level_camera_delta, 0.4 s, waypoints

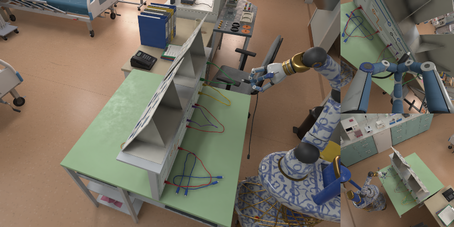R 363 627 730, -65 71 27, 0 -35 94, 0, tips 0 -8 133, 7 3 130, -5 6 133. Base. Camera 1185, 0 75 66, 100 0 0

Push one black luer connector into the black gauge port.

R495482493500495501503t500514489i486493488m518487483 B500500500
